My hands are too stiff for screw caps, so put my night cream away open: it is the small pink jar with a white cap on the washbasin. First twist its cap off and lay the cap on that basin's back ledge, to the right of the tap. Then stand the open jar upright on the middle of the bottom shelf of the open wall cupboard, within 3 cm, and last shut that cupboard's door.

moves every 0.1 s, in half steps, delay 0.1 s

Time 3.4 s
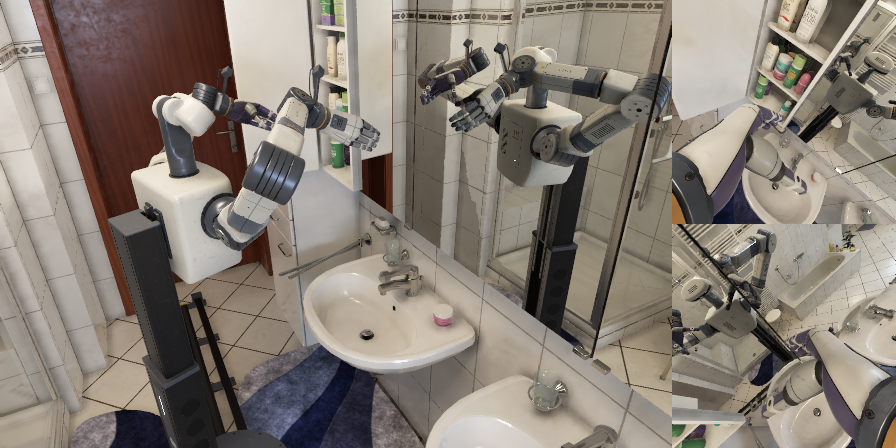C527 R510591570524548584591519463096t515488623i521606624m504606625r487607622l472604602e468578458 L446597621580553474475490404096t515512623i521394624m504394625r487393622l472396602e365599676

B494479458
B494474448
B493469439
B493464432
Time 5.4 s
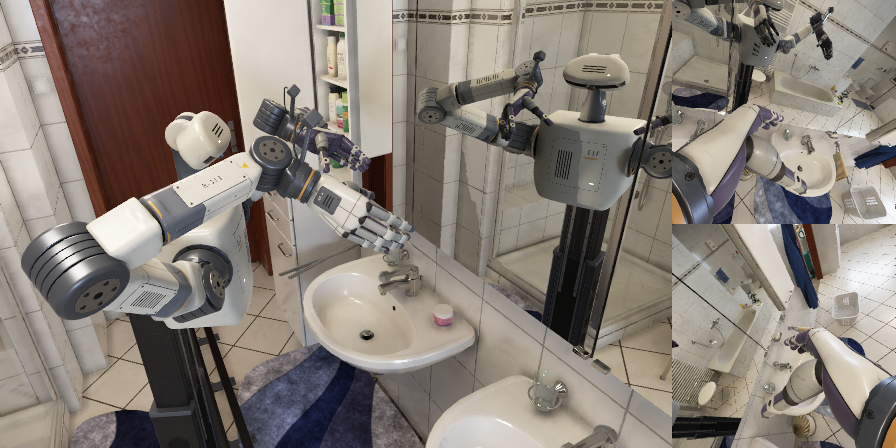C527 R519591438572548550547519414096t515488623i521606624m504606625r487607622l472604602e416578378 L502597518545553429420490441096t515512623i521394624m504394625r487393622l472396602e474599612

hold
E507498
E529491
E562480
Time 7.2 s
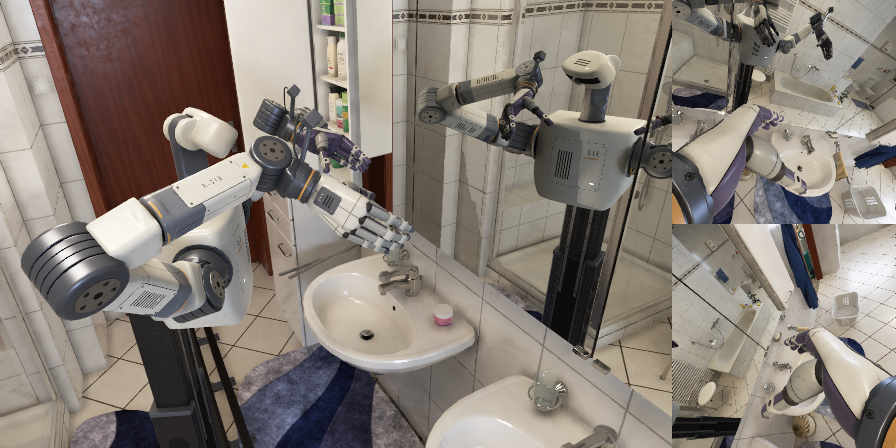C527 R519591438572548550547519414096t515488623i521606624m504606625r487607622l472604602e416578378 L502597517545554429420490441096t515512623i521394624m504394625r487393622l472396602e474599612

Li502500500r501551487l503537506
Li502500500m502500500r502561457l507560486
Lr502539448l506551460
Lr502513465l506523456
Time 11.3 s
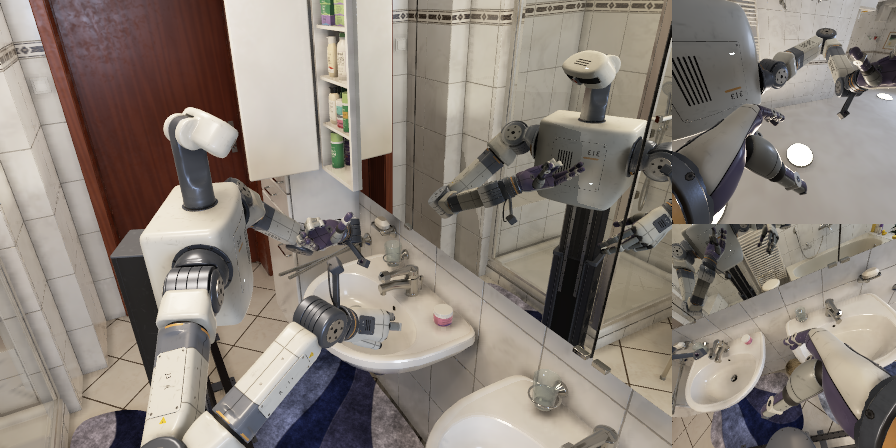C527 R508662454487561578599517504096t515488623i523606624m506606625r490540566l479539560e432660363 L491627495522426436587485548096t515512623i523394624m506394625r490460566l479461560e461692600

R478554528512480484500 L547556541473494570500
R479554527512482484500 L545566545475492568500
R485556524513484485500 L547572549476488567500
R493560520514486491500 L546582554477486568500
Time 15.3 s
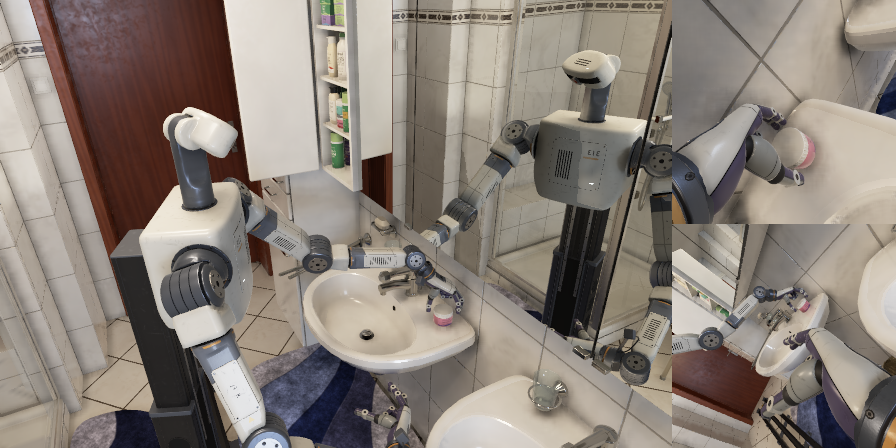C527 R514741473435500576576500565096t515488623i523606624m506606625r490540566l479539560e455707416 L580755582500600500401500511082t515502625i523404626m506405625r490460567l478461560e476692578

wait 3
L499500502
hold
hold
L500500500
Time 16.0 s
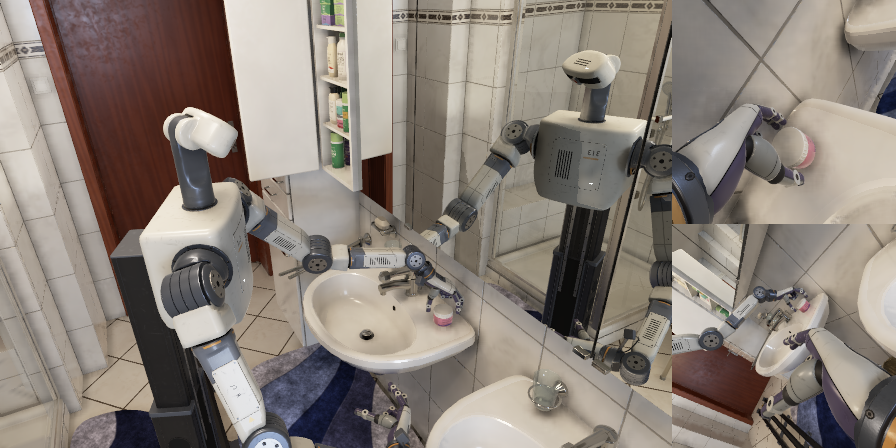C527 R514741473435500576576500565096t515488623i523606624m506606625r490540566l479539560e455707416 L579755582500600500401500511083t515502625i523404626m506404625r490460567l478461560e475693578

hold
Lt500495500i500505500m500506500
Lt500489500i500511500m500512500
Lt500490500i500511500m500512500
Lt500490500i500511500m500512500
Lt500491500i500510500m500506500
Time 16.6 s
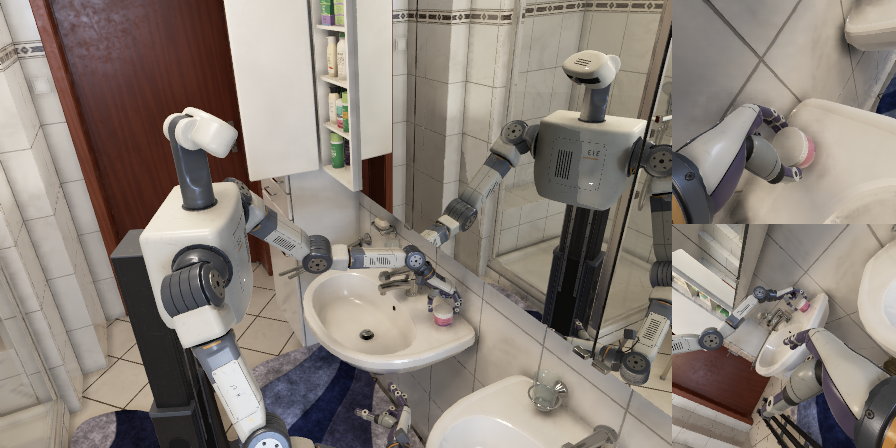C527 R515741473435500576576500565096t515488623i523606624m506606625r490540566l479539560e455707416 L579755582500600500401500511063t515493625i523414626m506415625r490460567l478461560e475693578

Lt500502500i500499500m501500500
Lt501485498i499505499m500506498r500500498l501500498
Lt502467494i499514498m500515496r500500497
Lt503456488i498521496m499521494r500500497l501500497
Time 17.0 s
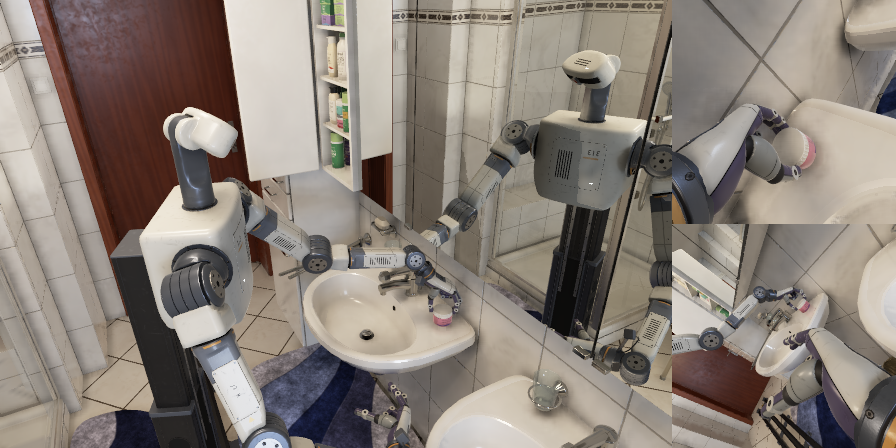C527 R515741473435500576576500565096t515488623i523606624m506606625r490540566l479539560e455707416 L579755582500600500401500511058t515491625i523417626m506418625r490460566l479461559e475693578

L497490497t503458489i498522497r500500497
L493478496t504456487i498525495m499524493r500500497l501500497
L481460488500506500500r500500497
L467452477502512501500r500500497l500499498
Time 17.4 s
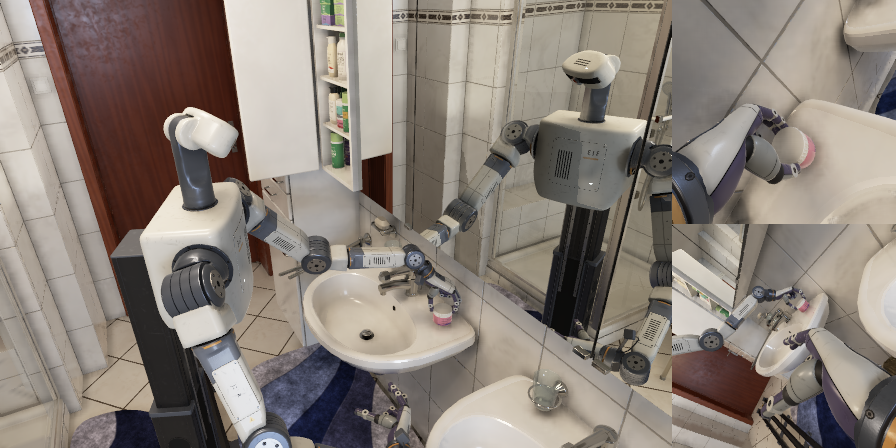C527 R515741473435500576576500565096t515488623i523606624m506606625r490540566l479539560e455707416 L579753582500600500401500511054t515488625i523418625m506419625r490460562l479461556e474694579

L446460458502526501500t503458488i498524496m500522494r500500497l500500498
L428474439499538502500t503460489i498522496m500521494l500500498
L419486429499546502500t502463491i499521497m500520495r500499497l500499498
L419488429499548502500t502465492i499519497m500519496
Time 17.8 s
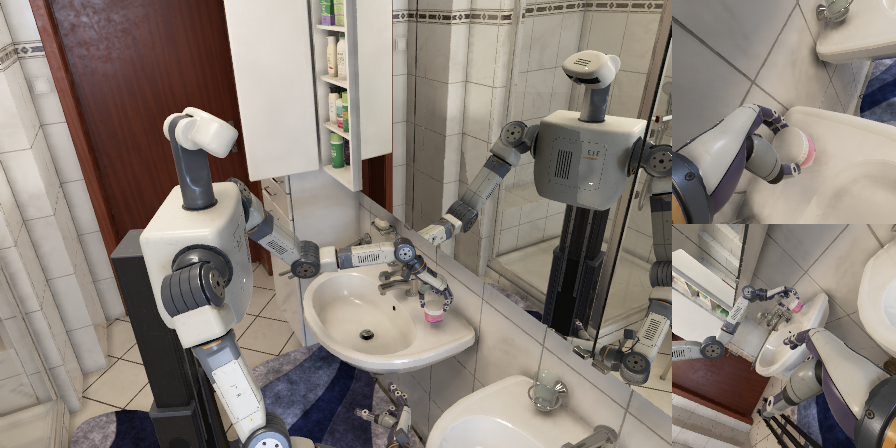C527 R515741473435500576576500565096t515488623i523606624m506606625r490540566l479539560e455707416 L568745573500600501404500528054t515488625i523418625m505419625r490460559l479461553e464700582

L419488429499550502500t502467493m500518496l500499499
L419488429499548502500t502468493i498518498r499499499l500499499
L419490429499548502500m500517496
L419490429499548502500t502469494i499517498r500498499l500499499
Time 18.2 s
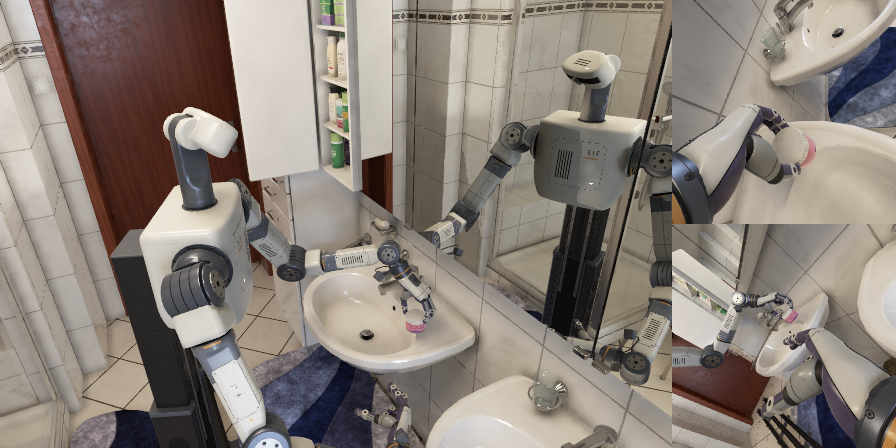C527 R515741473435500576576500565096t515488623i523606624m506606625r490540566l479539560e455707416 L550742558500600501420500559055t515489625i524418625m506419625r490459557l478459551e453705586

L419488429499552502500t502467493i499519497m500518495
L419488426499556502500t502465492m500519495
L425488428499562502500
L430488428499568502500e511500496
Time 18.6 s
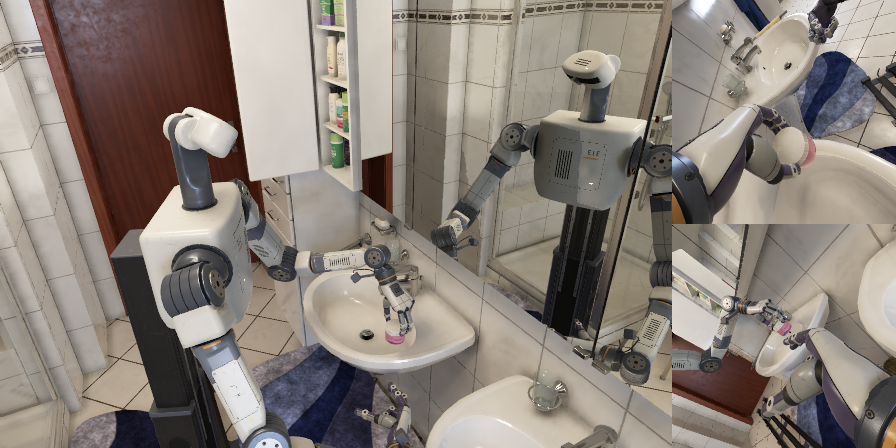C527 R515741473435500576576500565096t515488623i523606624m506606625r490540566l479539560e455707416 L533740543500600501447499585055t515489625i524418625m506419625r490457556l478458550e447706588

L439486430499572502500e525496490
L446486431499576502500e539490486
L455486436499578502500e550486480
L462486443499580502500
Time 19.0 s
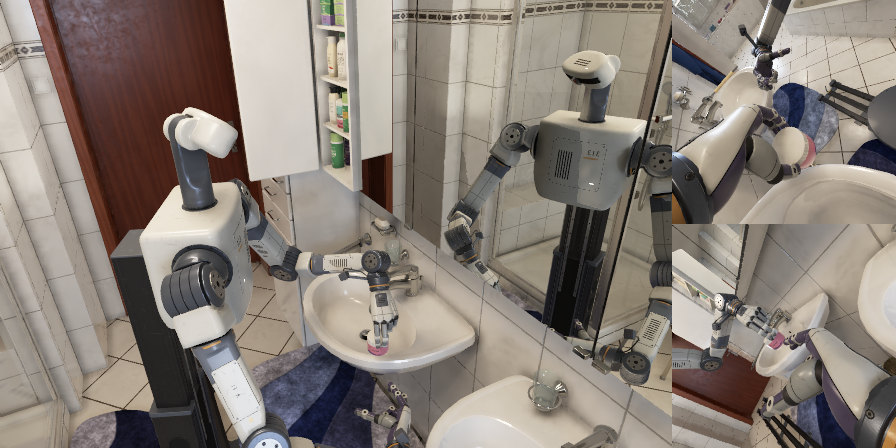C527 R514741473435500576576500565096t515488623i523606624m506606625r490540566l479539560e455707416 L519737528501600501496499600055t515489624i524418625m506419625r490457556l478458550e451705587

L467486447499580502500
L471486448499578502500
L472486447499578502500e575462475
L471486448502578501500e581448483
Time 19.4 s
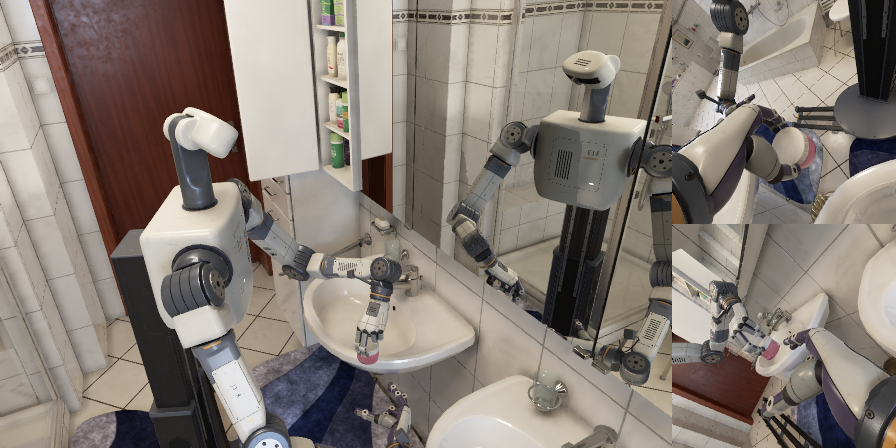C527 R515741473435500576576500565096t515488623i523606624m506606625r490540566l479539560e455707416 L511735517501600500552500585055t515489624i524418625m506419625r490457556l478458550e463702581

L471486451502578501500e584438480
L471486451499576502500e583430472
L471486451499576502500e584424462
L473488452500574500500e578422451
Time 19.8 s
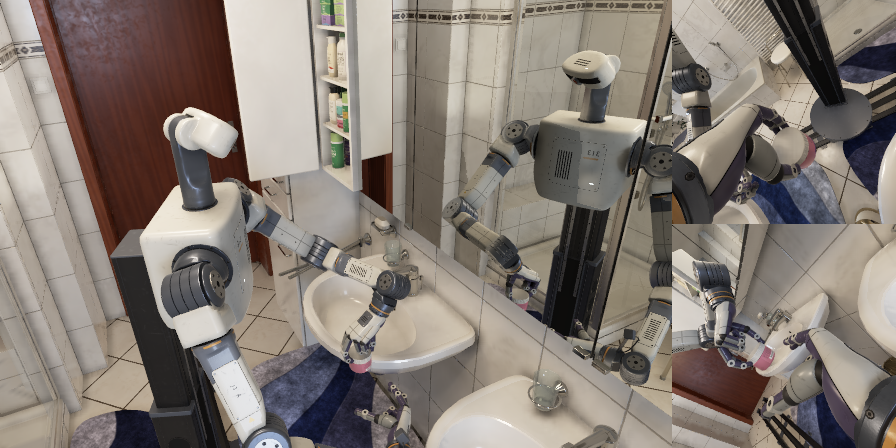C527 R515741473435500576576500565096t515488623i523606624m506606625r490540566l479539560e455707416 L505732506501600500590499543055t515489624i524418625m506419625r490457556l478458550e480689576

L479490463500556500500e557438454
L487492475502536501500e533458465
L494496489499518502500e517478480
hold
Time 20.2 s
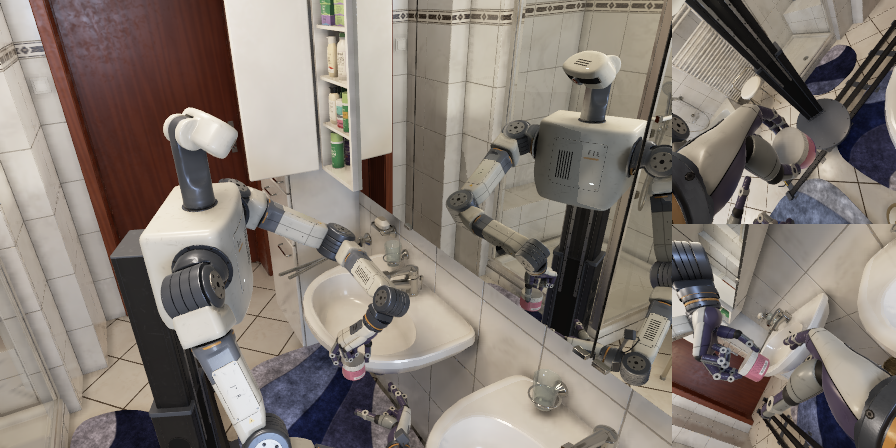C527 R515741473435500576576500565096t515488623i523606624m506606625r490540566l479539560e455707416 L500730498501600500600499502055t515489624i524418625m506419625r490457556l478458550e492676567

hold
hold
R495498509t500505501i500493501m500494500
R488498519t500510501i500492501m500490500 Lt503465492i498519497
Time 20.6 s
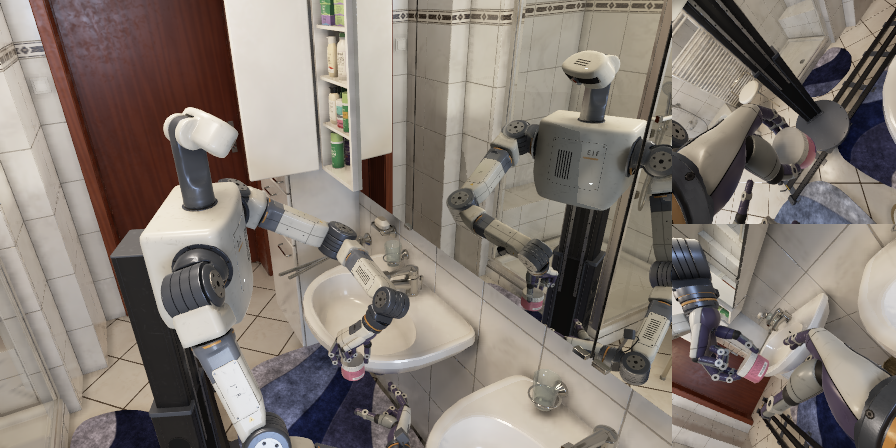C527 R515741473435500576576500565096t515488623i523606624m506606625r490540566l479539560e455707416 L500730498500600499600500499055t515489624i524418625m506419625r490457556l478458550e493675567

R478496537t500508501i500493501m500495500
R469496553t500504500m500496500
R464494562502498501500t500507501i500496500m500497500r500500499l500500499
R466494560t500501500i501499500l500500499
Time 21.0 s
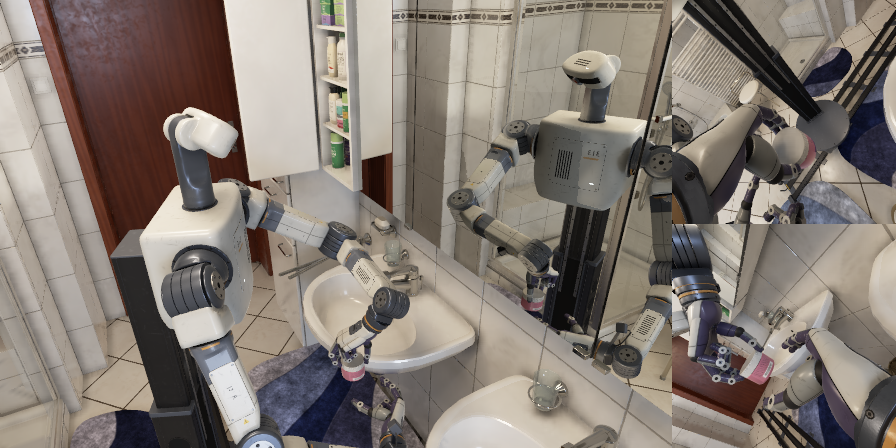C527 R510740480435500576576500565085t515497624i523597626m506598625r490540566l479539560e450710417 L500730497500600499600500499055t515489625i524418625m506419625r490457556l478458550e493675567

R466496560t500499500l500501500
R468496557l500500501
R476496543
R485496526
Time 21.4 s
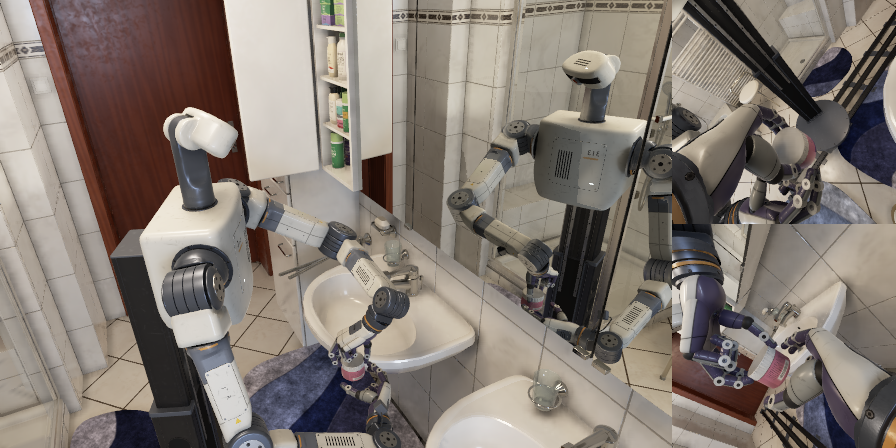C527 R503739493434500576576500566082t515498625i524596626m506596625r490540566l479539559e443713421 L500730498500600499600500499055t515489625i524418625m506419625r490457556l478458550e493675567

R492498515
hold
hold
hold
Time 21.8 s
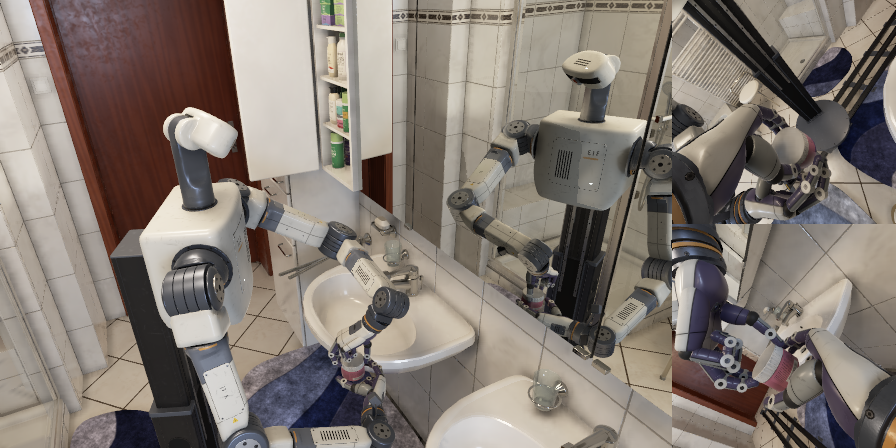C527 R501738497435500576576500565083t515498625i524596626m506596625r490540566l479539560e441713422 L500730498500600499600500499055t515489625i524418625m506419625r490457556l478458550e493675567

Rt500511500i500489500m501488500
hold
Rt500510500i500490500m500488500
Rt500510500i499500500m500501500
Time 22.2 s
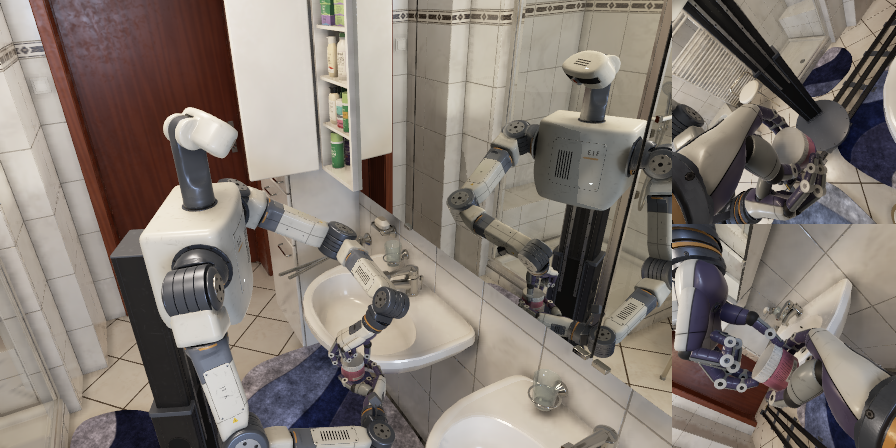C527 R501739497435500576576500565064t515507625i524586626m507586625r490540566l479539560e441713422 L500730497500600499600500499055t515489625i524418625m506419625r490457556l478458550e493675567

Rt500499500m500499500
Rt501514499i499492499m500491498r500500499l500500498
Rt502529495i499482498m499481496r500500497l501500497
Rt503542489i499477497m499477494
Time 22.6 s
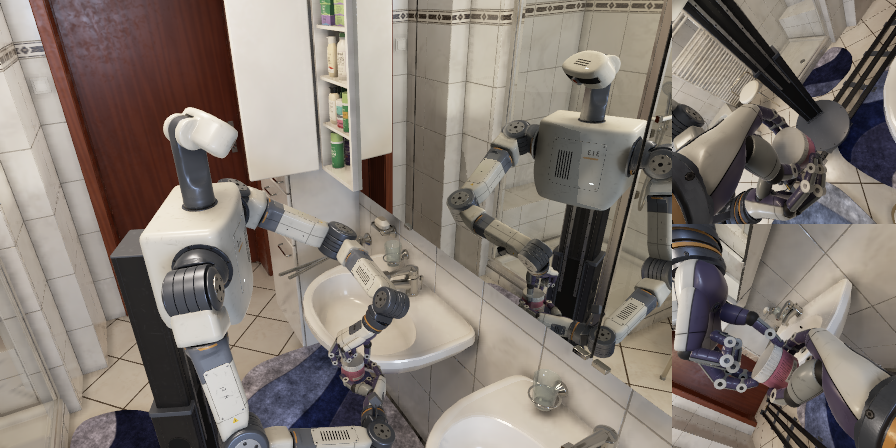C527 R501739497435500576576500565059t515511625i523585625m506585625r490540565l478539559e441713422 L500730497500600499600500499055t515489625i524418625m506419625r490457556l478458550e493675567

Rr500500497l501501497 L500500500501498498500
R498500499500502500500t503543487i499476496m500475494r500500497 L500500500501492498500
R498500499500506500500r500500497l500500498 L500498500500480500500
R498500499500508500500t504543487r500500497l500500498 L500498500500468500500t505465492
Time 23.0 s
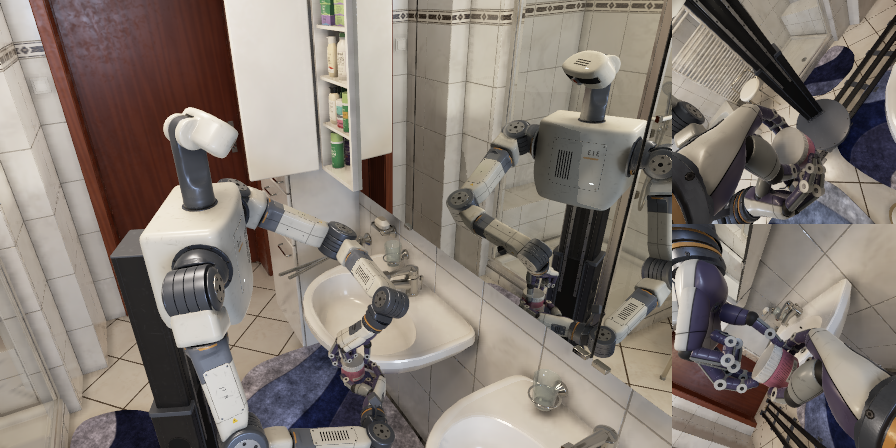C527 R501739497435500576576500565057t515512625i524584625m507584625r490540561l479540555e441713422 L500730497501600500600499503055t514489624i524418625m506419625r490457556l478458550e493675567

R498500499500512500500 L500500503500456500500
R497500500500516500500i497476496r500501498l500501498e471502491 L502500501500444500500t512466493i497518497
R497500500500518500500t505542488m498475493r500501498l500501498 L500498500500436500500
R496500499500518500500t505540489i498477497 L500498500500432500500t516467493i496517497
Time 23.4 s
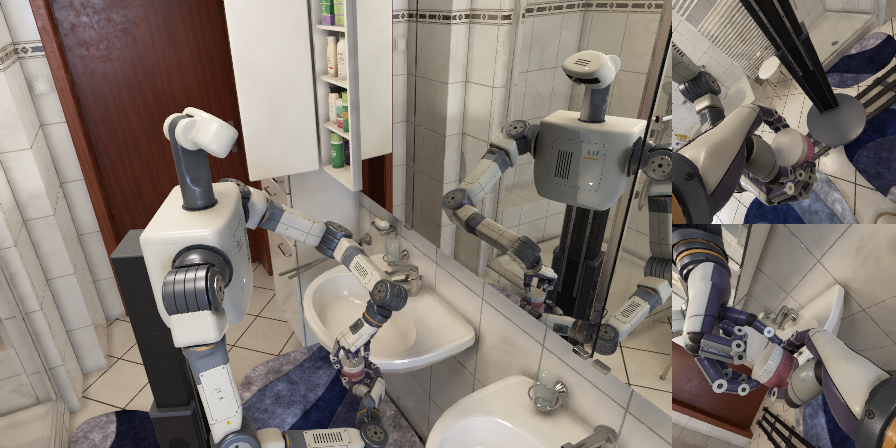C527 R501739497441500581581500559057t514513624i524584625m507584626r490540558l479540553e437714421 L500730498500600500593500536054t509489624i525419625m507418626r490457556l478458550e490678574

R497500497500520500500 L499498502500428500500
R497500497500522500500t504539489i498478497m499477494r499501499l500501499 L499500504501420498500t505465492m500517495
R497500495500524500500 L499500504500414497500t502463491i498519497m500517495e455514567
R497500495500524500500t504538490i498479497r500502499 L497500503498412499500t501462491i499520497
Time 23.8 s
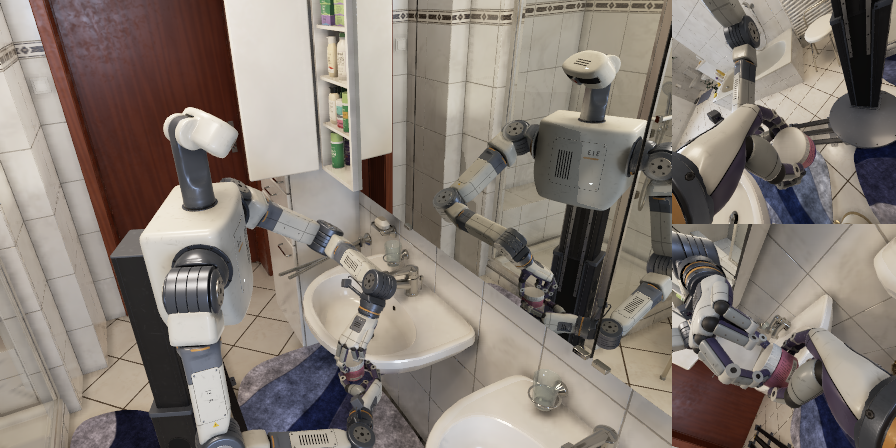C527 R501739497454500589589500546057t514512624i524584626m507584626r490541557l478541551e429714421 L500730497500600501559499580055t519490625i523419625m506421625r490457556l478458550e482682585

R498500496502522501500 L497498503500412500500m500518495
R498500496500522503500m499478494 L497500503501412498500
R500500494499524502500 L497500503501412498500
R497500495500524500500 L496500502501412498500
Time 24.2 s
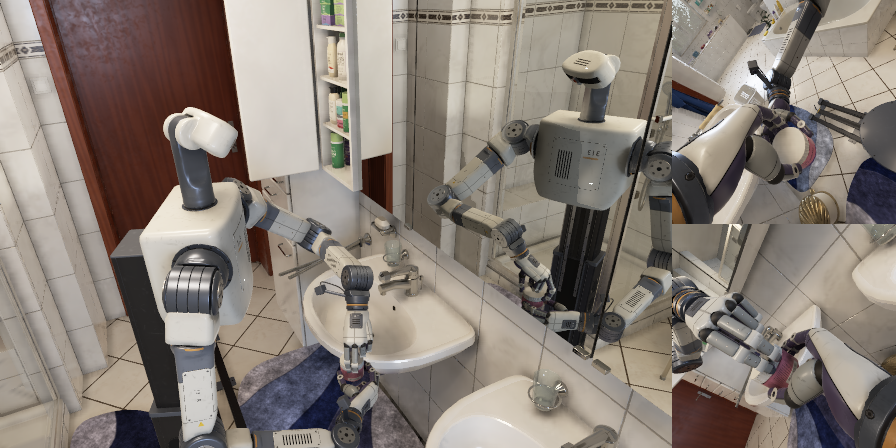C527 R500739497468500595595500532057t515511624i524583626m507583626r490543556l478542551e420715423 L500729498500600500499500600055t517489625i523419625m506420625r490457556l478458550e472685596

R497500495500524500500 L494500500501412498500
R498500496500524500500e460498510 L496500502501412498500t502463492
R500500497500522500500e465496501 L497500500503412500500
R501500496500522500500e469494496 L497500500503410500500
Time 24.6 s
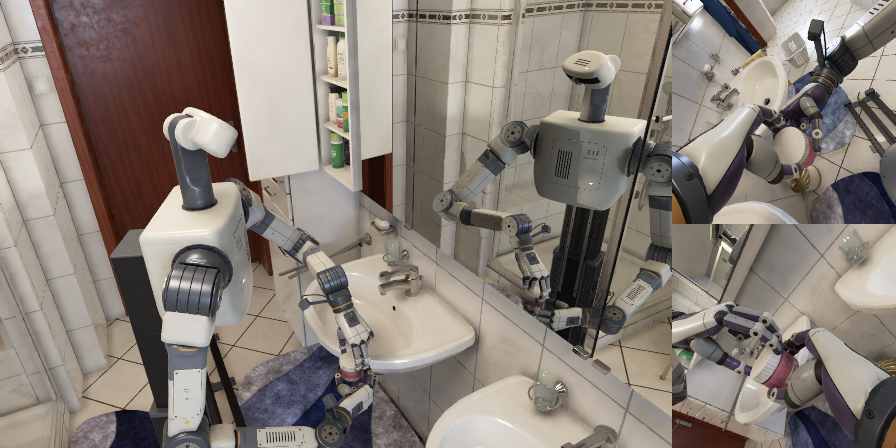C527 R500739497484500599599500516057t515511624i524583626m506583625r490543556l478542551e410714425 L500729498500600500439500580055t517489625i523419625m506420625r490457556l478458550e462694596

R498500496500524500500e469492496 L496500499503410500500
R497500497500524500500i498481497m499480494e469490499 L496498499503410500500
R498498499500520500500 L496496499503424500500
R499498502502514501500e482496505 L496490499503444500500
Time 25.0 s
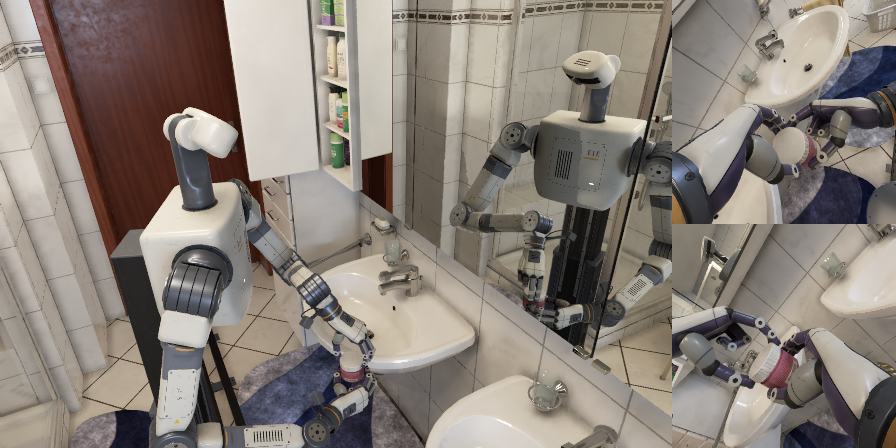C527 R500739496501500600600500499057t515511624i523583625m506582625r490543556l478542551e404713425 L500729498500600499404500527055t517489625i523419625m506420625r490457556l478458550e453706583

R499500502502508501500 L496484499503466500500
L498478499
L498480499t501464492i498519497
L500484500
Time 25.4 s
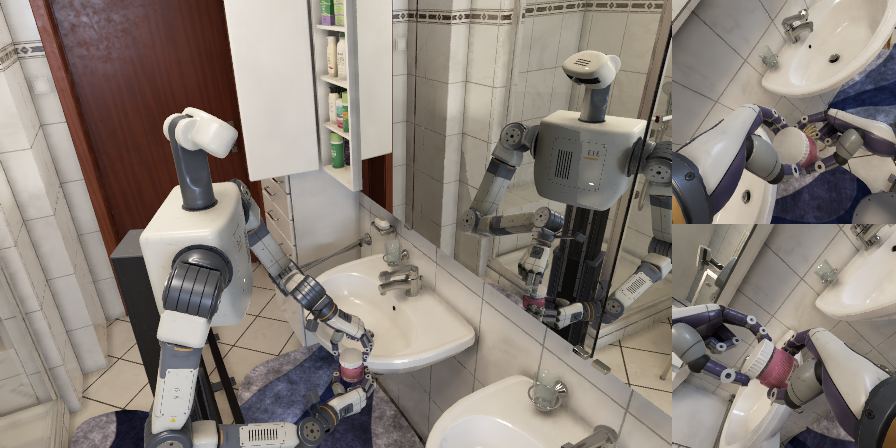C527 R500739496506500600600500494057t515511624i523583625m506582625r490543556l478542551e401712426 L500725498500600500400500506055t517490625i523419625m506420625r490457556l478458550e451710573

L499492502500500500500
Lt501463491
L500500500
hold
hold
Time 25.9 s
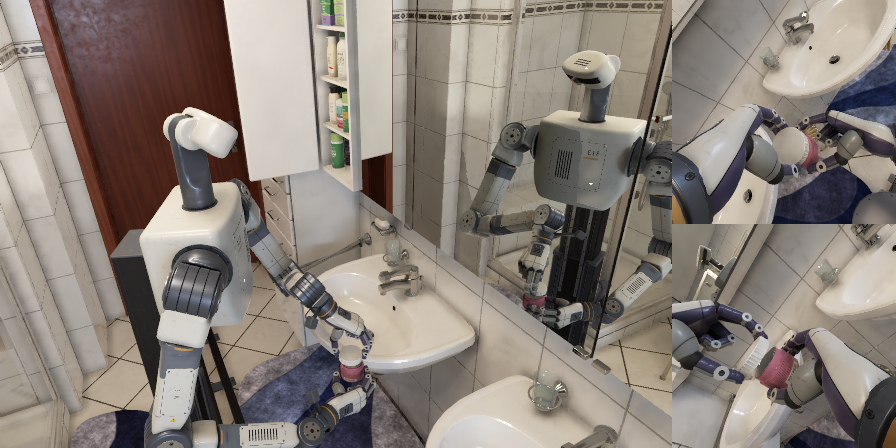C527 R500739496506499600600500494057t515511624i523583625m506582625r490543556l478542551e401712426 L500724498500600500400500506055t516489625i523419625m506420625r490457556l478458550e452710572

hold
hold
R500498503
Lt500463491i499519497
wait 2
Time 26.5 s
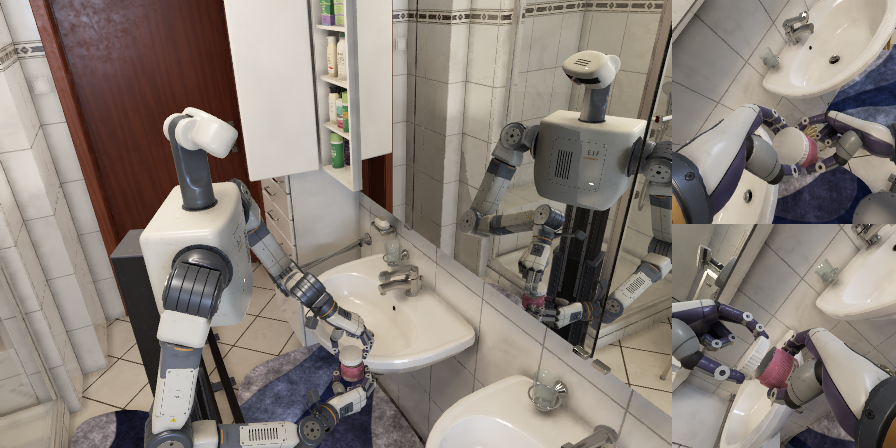C527 R500739496505499600600500495057t515511624i523583625m506582625r490543556l478542551e401712426 L500724498500600500400500506055t515489624i523419625m506420625r490457556l478458550e452709572

L509496511
L524492527t502464492m501518495
R502500501 L544488550500498500500
R506498505 L560488568500496500500
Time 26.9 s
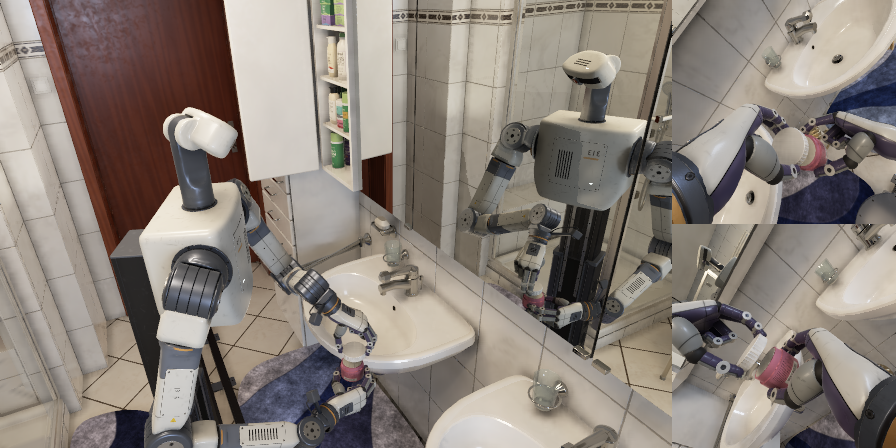C527 R500739496505499600600500495057t515511624i523583625m506582625r490543556l478542551e401712426 L503722502500600500400500506055t514489624i524419625m507420625r490457556l478458550e452709574

R512496508 L566496577
R513496509t503540489i500481497m500480495 L568508581500498500500
R512496508 L565518581t503465492i498518497
R509496508 L560524580
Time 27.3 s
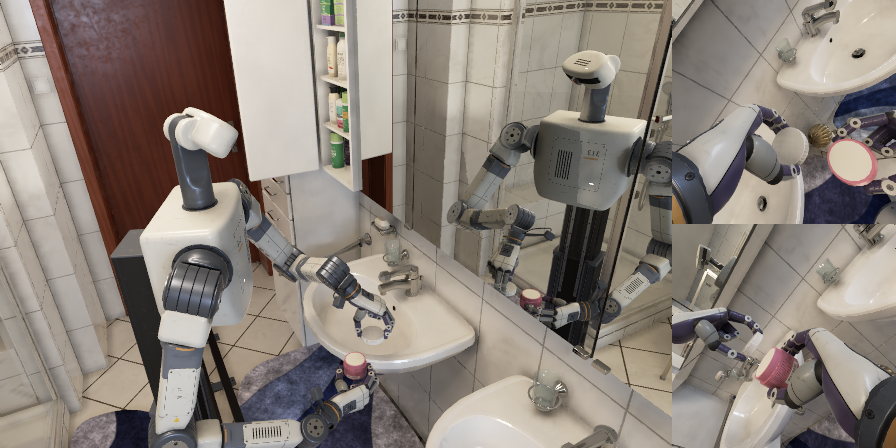C527 R502738498505499600600500495057t515511624i524582625m506582625r490543556l478542551e403713426 L517723518499600500400499504055t514489624i524419625m507420625r490457556l478458550e454704585

R510496506 L560526580501498498500
R512496508t503539490 L560528580
R513496509 L562528581498498499500t504465492
R512496511 L560528580498498499500
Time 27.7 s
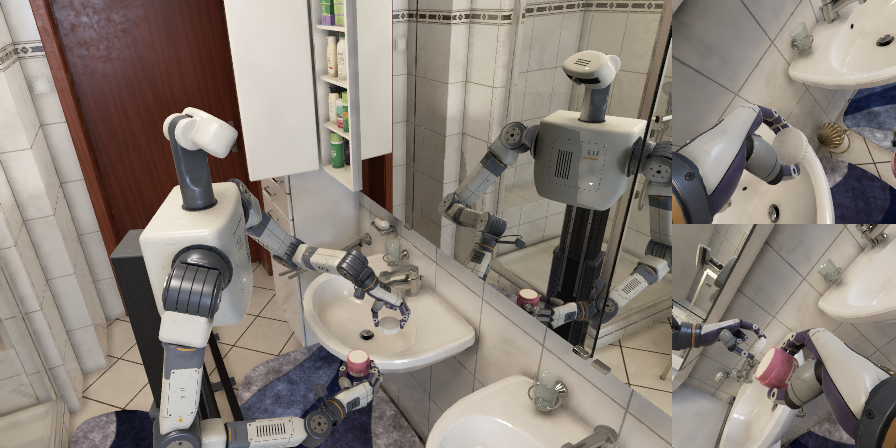C527 R505737500505499600600500495057t515511624i524582625m506582625r490543556l478542551e405714427 L531729535500600501400500503055t514490624i524419625m507420625r490457556l478458550e453700596

R513496509t503538491i499482498m499481495 L562528581
R515496510 L562528578500498500500e509476526
R515496510 L562526578e513476522
R515494510 L560528580501498498500e512480516
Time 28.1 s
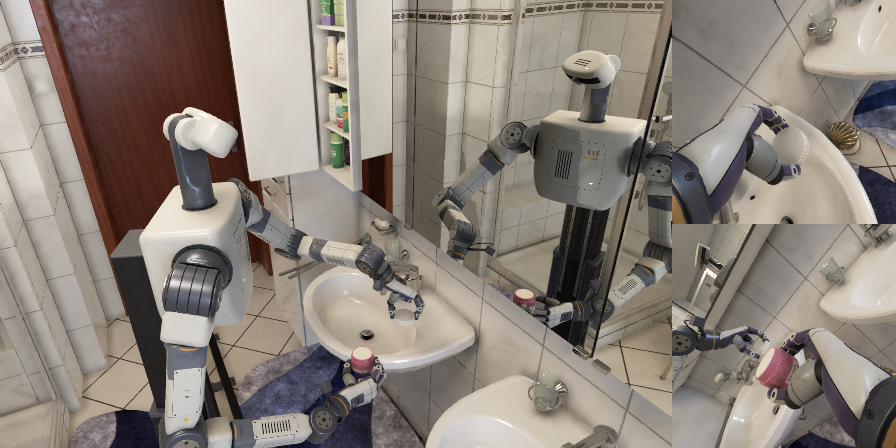C527 R508736502505499600600500495057t515511624i524583626m506583625r490543556l478542551e408714428 L544735552499600500400499502055t515490624i524419625m507420625r490457556l478458550e453695602

R513494509 L559528578
R513494509t503539490 L562528578498498499500
R515496510 L563532574498498499500t504464492m499518495
R518494513 L563538568
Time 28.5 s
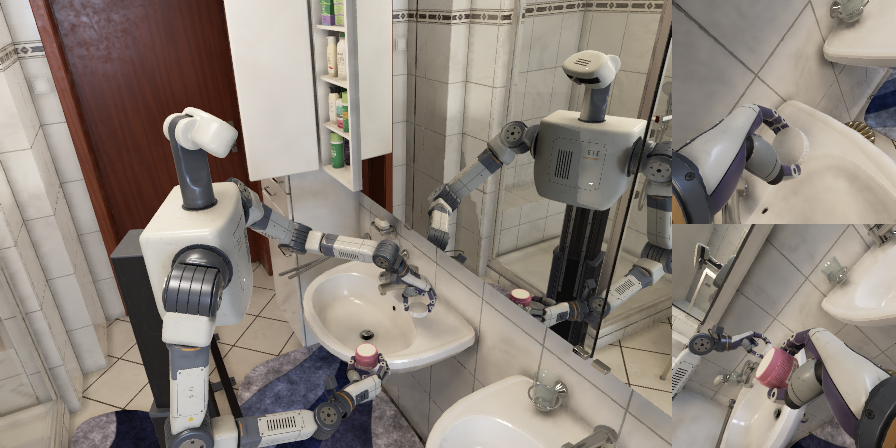C527 R511735504505499600600500495057t514511624i524583626m506583625r490543556l478542551e411715428 L557741569499600500400499501055t515490624i524419625m507420625r490457556l478458550e457691604

R527492518e530506499 L559542554501498498500
R534492522 L555544540
R536490523498500499500 L553548528
R534488522 L551548521
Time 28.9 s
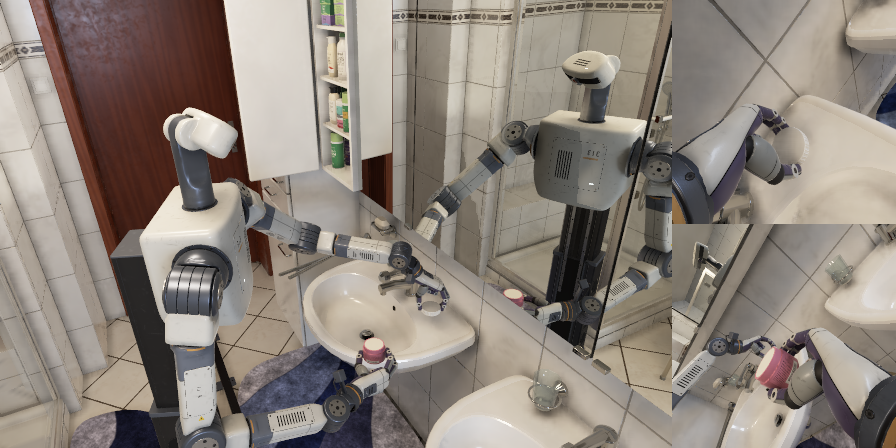C527 R517734508505499600600500495057t514511624i524583626m506583625r490543556l478542551e417716429 L570750580500600500400500500055t516490624i524419625m507420625r490457556l478458550e465689600

R531490522 L542548516
R528492519 L533544511
R519494514 L517536505
R514494512 L506528500
